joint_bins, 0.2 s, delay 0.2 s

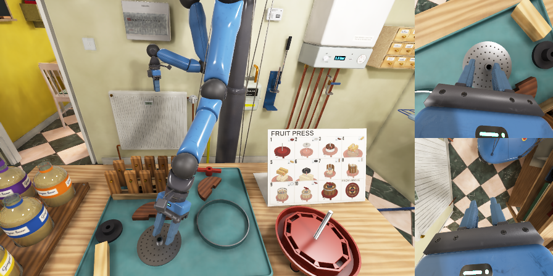R joints 14 -22 133 0 -111 -14, 284 -267 215, 0 0 -100, 0 100 0, 30. L joints 49 19 54 11 -45 160, 465 614 56, 41 28 -87, 56 -83 0, 40. Torso joints 845. Base. Camera 508 967 617, -37 -76 -53, -91 41 5

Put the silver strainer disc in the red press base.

128 128 128 128 128 128 81 122 131 121 126 132 133 108 128 128 128 128
